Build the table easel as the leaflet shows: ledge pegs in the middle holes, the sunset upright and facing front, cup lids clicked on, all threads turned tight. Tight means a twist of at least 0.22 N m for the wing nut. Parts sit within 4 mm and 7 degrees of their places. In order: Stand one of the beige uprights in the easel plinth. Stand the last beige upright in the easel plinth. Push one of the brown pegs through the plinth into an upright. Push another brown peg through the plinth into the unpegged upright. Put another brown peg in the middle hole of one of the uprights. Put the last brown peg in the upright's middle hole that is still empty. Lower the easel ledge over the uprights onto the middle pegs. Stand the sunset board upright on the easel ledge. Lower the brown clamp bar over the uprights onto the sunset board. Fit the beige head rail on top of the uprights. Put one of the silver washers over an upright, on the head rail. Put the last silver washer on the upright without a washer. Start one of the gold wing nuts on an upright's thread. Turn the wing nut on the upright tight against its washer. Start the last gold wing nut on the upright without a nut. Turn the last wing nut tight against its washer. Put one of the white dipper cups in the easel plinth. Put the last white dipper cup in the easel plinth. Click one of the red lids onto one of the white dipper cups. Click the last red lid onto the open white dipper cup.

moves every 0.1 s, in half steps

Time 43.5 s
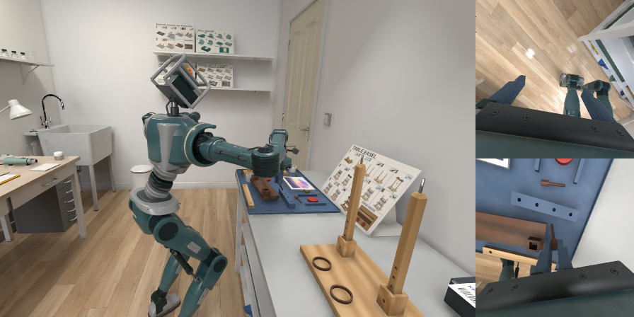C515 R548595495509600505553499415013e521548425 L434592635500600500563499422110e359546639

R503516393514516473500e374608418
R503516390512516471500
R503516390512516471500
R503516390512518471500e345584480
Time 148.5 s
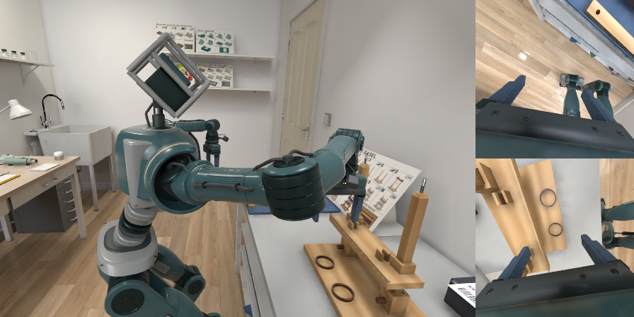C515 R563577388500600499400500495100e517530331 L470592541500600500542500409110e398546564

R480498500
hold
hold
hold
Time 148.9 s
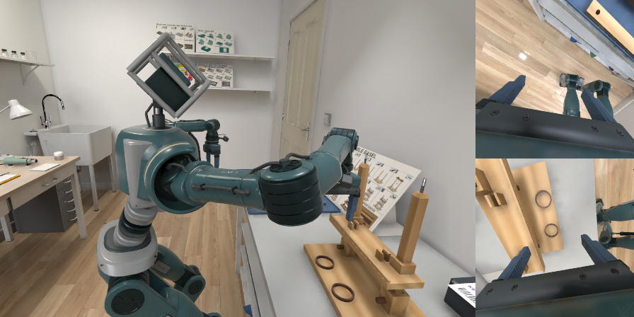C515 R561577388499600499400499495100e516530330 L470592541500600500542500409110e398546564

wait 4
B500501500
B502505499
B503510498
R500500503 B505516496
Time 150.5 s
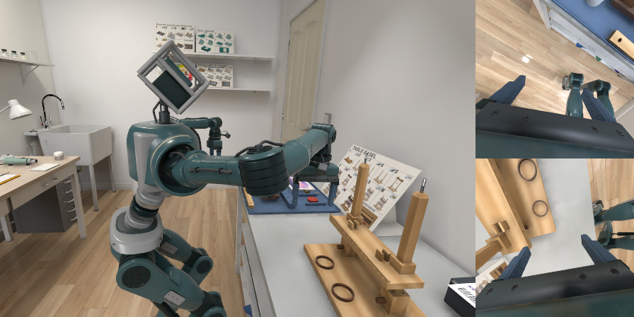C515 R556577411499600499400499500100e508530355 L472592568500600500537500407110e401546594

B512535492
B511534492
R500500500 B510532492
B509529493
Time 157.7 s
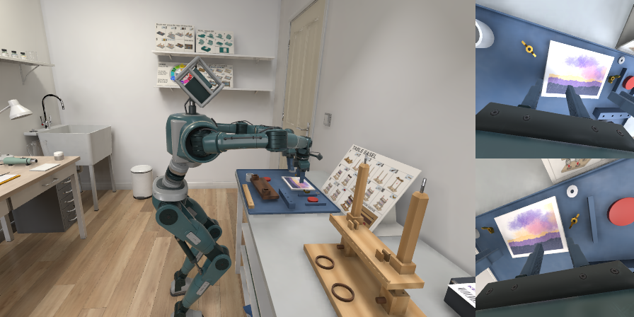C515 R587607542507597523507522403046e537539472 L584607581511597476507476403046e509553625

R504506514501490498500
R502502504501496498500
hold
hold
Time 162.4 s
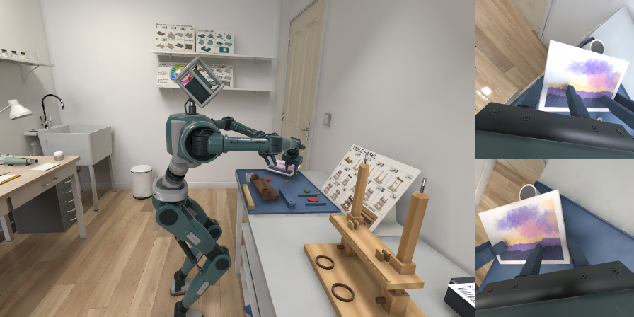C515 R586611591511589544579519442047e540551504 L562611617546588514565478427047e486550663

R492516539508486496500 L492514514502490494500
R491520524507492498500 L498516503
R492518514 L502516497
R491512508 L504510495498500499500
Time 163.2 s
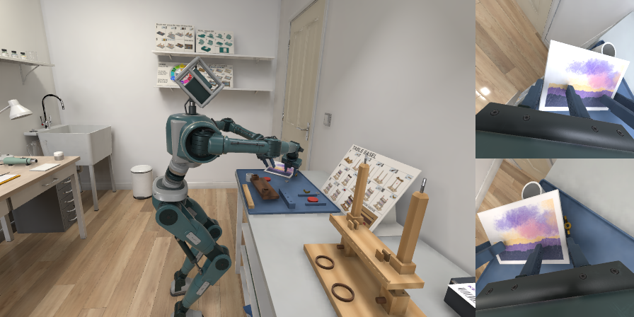C515 R586616594510588547582520446046e539555507 L561615619546587517567478429046e484553664

R505498497 L495500503
L495500503
hold
hold
hold
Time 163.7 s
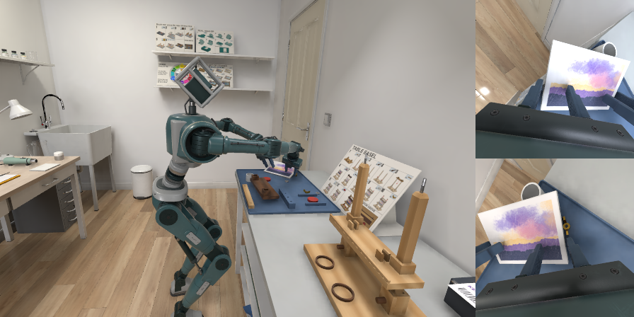C515 R587616594510587548582520446046e539555507 L560615620547587517567478429046e483553665

R500496500500500500492 L500496500
R500490500 L500490500
R500478500 L500478500
R500468500 L499466502e498478503
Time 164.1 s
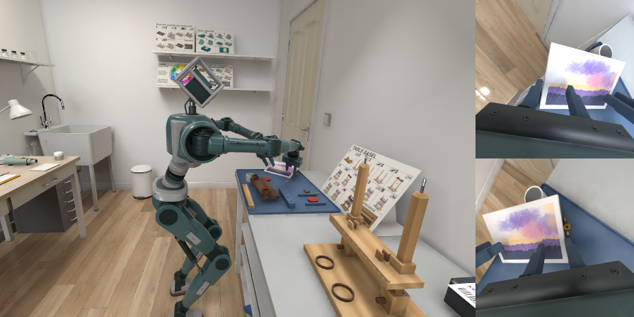C515 R587613594510587548582520446038e539554507 L560613620546587517567478429046e483552665

R500464500 L492458504499502502500e491474508
R500466500e501486498 L481458508499506504500e482476514
R500476500e501484498 L459464516497510510500
R498488499 L436472523493514515500
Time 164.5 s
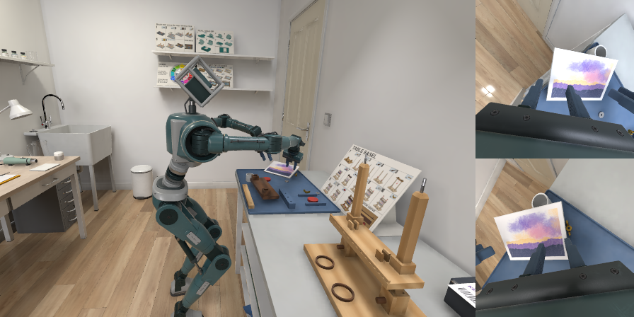C515 R587606594510587548582520446038e539550506 L554604623543590512564480426046e479547668

R500494500 L416478533494520518500
L405480537494524521500e417482541
L401482539496526525500
L401482539496526525500
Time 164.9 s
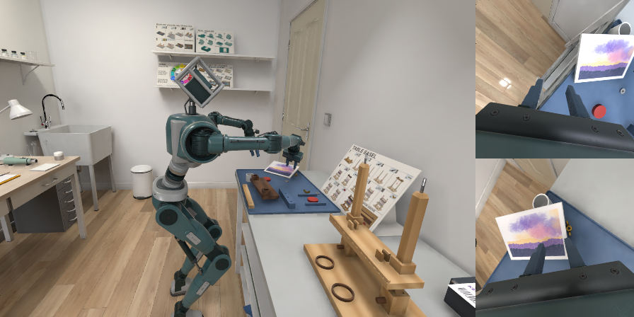C515 R587606594510587548582520446038e539550506 L536599630532595504555485418046e461544677

L399482540497526526500
L399482540500526526500
L399482540500526526500
L401482542501526524500
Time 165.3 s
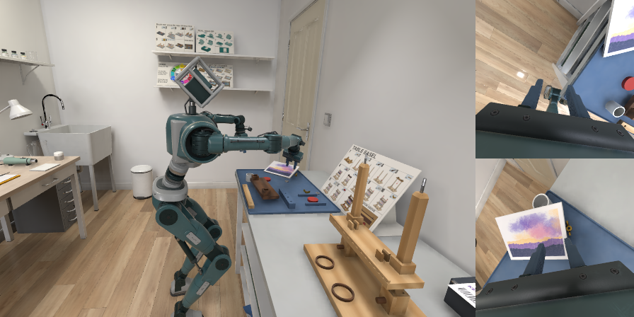C515 R587606594510587548582520446038e539550506 L514595639515599498540493408046e443545681

L408484539503524522500
L423486533504520521500
L449490523503514515500
L472496513501508508500
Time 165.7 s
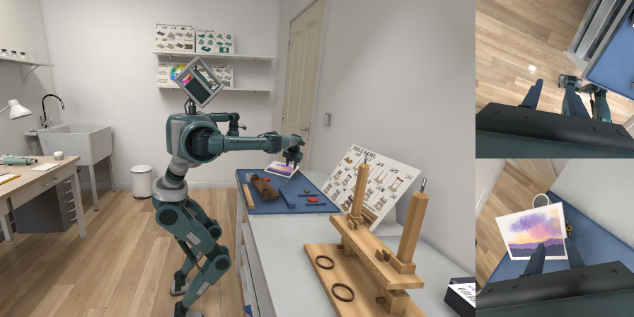C515 R587606594510587548582520446038e539550506 L498592646501600499526499403046e431546682

L488498506
L496500502500502503500
hold
hold
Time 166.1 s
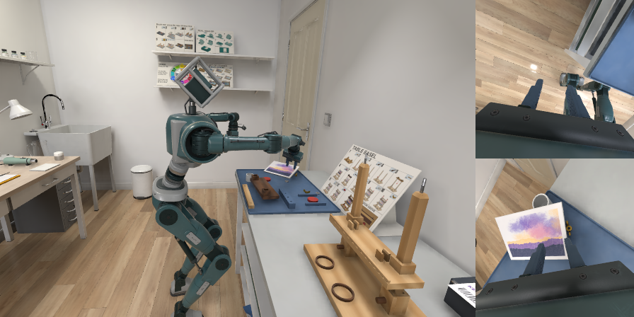C515 R587606594510587548582520446038e539550506 L497592646499600499524499403046e430546682

R500498500 L500500500
R500492500e499492502 L500494500e498490499
R500482500e499482502 L500482500e500478500
R500470500e499470502 L500468500e500466500
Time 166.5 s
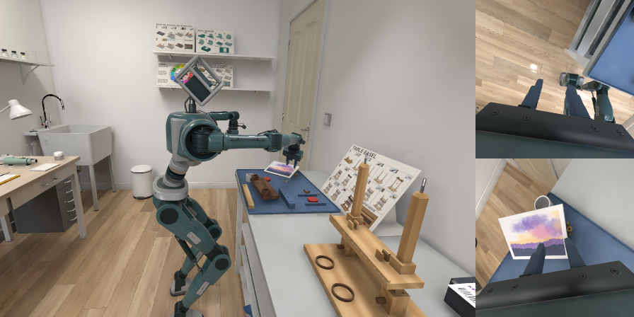C515 R587603594510587548582520446038e539548506 L497589646499600499524499403046e431544682

R500460500e500460500 L500460500e500456500
R500450500e500450500 L500450500e500450500
R500442500e500446500 L500442500e500450500
R500444500e500448500 L500444500e500452500
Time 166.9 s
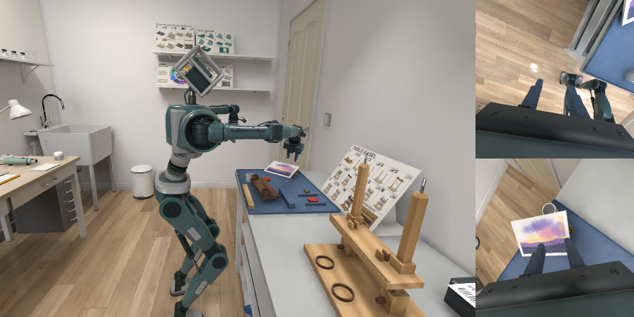C515 R587591594510587548582520446038e539537506 L496578646499600499524499403046e431534682

R500450500e500454500 L502450501e500456500
R500460500e500460500 L500458500e500460500
R500464500e500464500 L500464500e500464500
R500466500e500466500 L500466500e500466500
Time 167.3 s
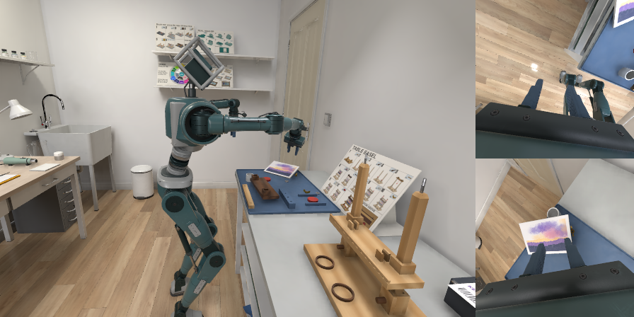C515 R587583594510587548582520446038e539528506 L497569646499600499524500403046e431525682

R500470500e500468500 L500470500e500468500
R500470500e500468500 L500470500e500468500
R500466500e500466500 L500466500e500466500
R500464500e500464500 L500464500e500464500
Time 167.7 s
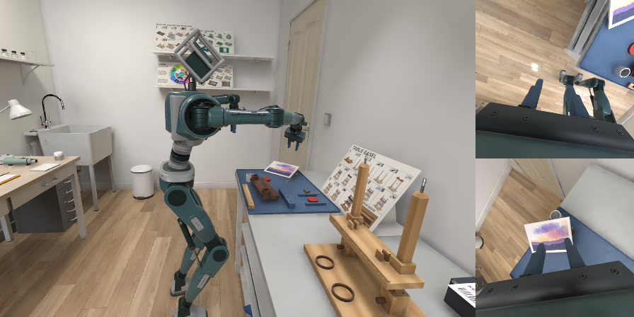C515 R587575594510587548582520446038e539521506 L497561646499600499524500403046e431517682

R500464500e500464500 L500464500e500464500
R500466500e500466500 L500466500e500464500
R500466500e500464500 L500466500e500464500
R500468500e500466500 L500468500e500464500
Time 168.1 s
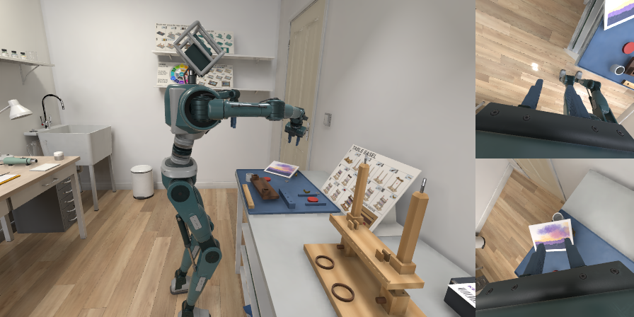C515 R587568594510587548582520446038e539513506 L497554646499600499524500403046e431509682

R500474500e499470502 L500476500e497466500
R500488500e499482502 L500488500e497478500
R500498500 L500496500
hold
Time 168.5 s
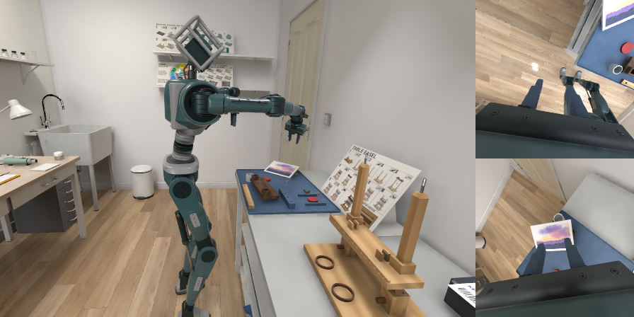C515 R587566594510587548582520446038e539509506 L497552646499600499524499403046e430505682

hold
hold
hold
B493501500
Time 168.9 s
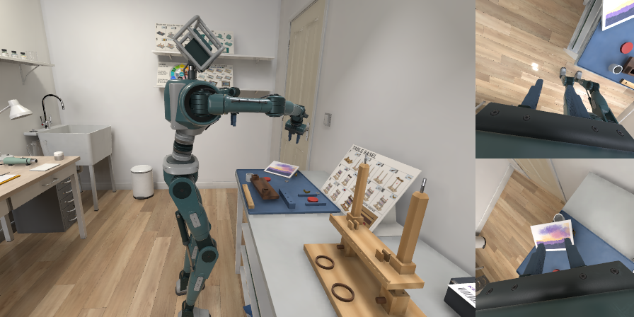C515 R587565594510587548582520446038e539509506 L496551646499600499524500403046e430505682

B480503500
B467506499
B461507499
B467506499
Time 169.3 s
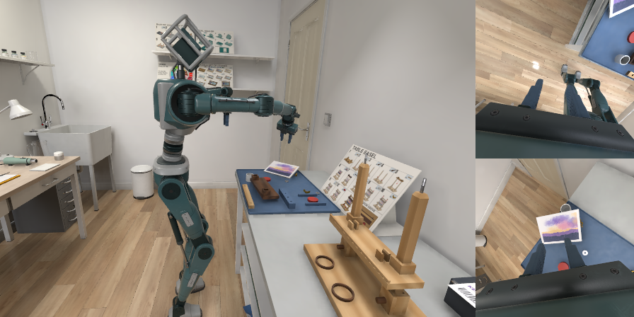C515 R572565593510587548582520446038e527509505 L482551645500600499524499403046e419505681

B482503500
B497503506
B505508521
B507516538
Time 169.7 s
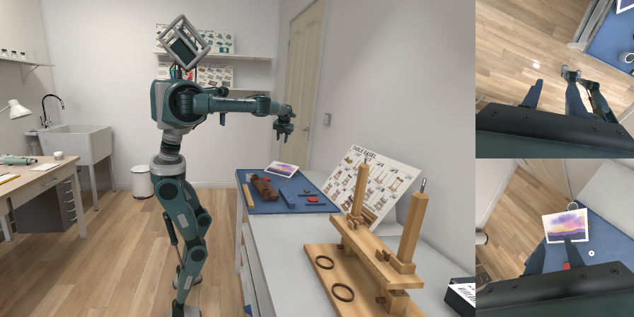C515 R569566600508587548584521449038e524509509 L477551649499600500528500404046e411505682

B507523553
B507527562
B507528564
B507526560
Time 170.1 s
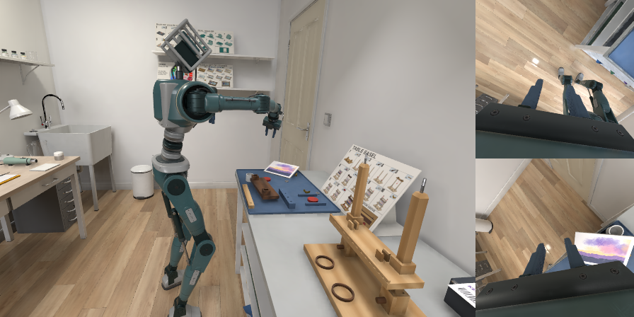C515 R558565635500587548591520463038e528509539 L459551668500600499543499410046e387505689

B506522552
B504516538
B502508520
B502504510
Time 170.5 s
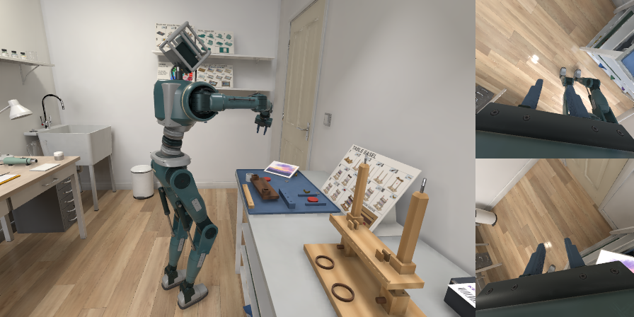C515 R546565658494588548595520475038e528509560 L443552680500600499554499416046e370505692

B505506517
B509513535
B513519551
B516523561
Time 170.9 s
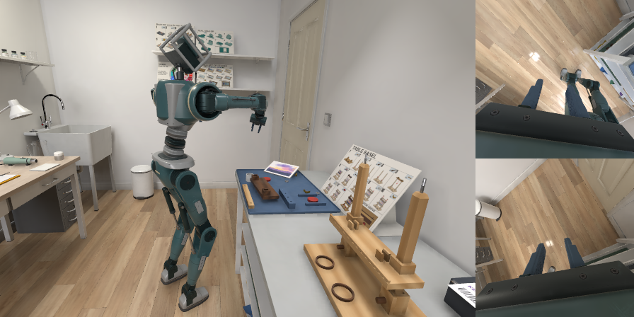C515 R534565680489587547597520486038e528509576 L430551689500600499563500422046e358505693

B517525565
B516524562
B513520553
B510514540
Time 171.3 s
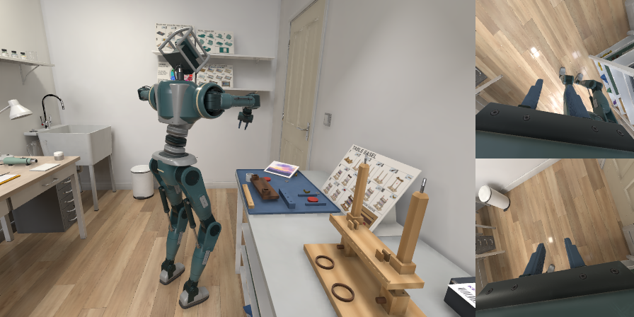C515 R512565710481588544598520503038e524509608 L408552701500600499576499434046e336505692

B506508523
B503503511
B505504515
B511508531
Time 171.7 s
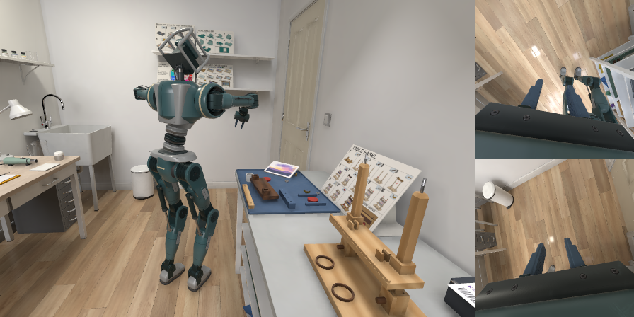C515 R506565717478587544598520508038e522509618 L402551703500600499579500439046e329505690

B518513549
B522516560
B524518564
B523518562
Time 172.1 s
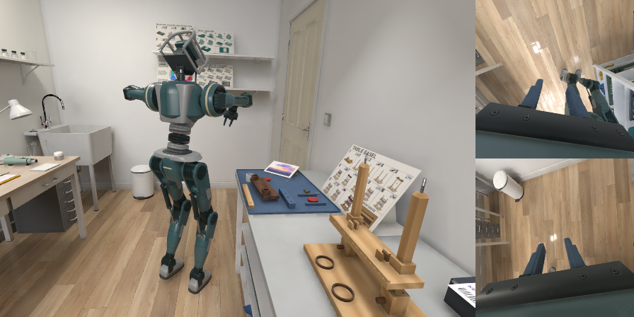C515 R480565744471587539595520526038e516509646 L381551710500600499589500454046e313505685

B520515555
B515511542
B509506525
hold
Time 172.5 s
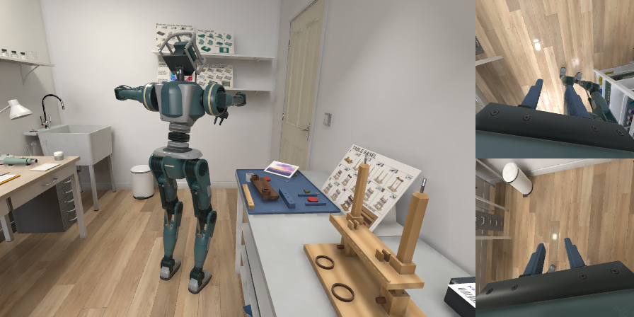C515 R463565757467588535591520536038e507509667 L368552713500600499593499464046e301505679

hold
hold
hold
hold
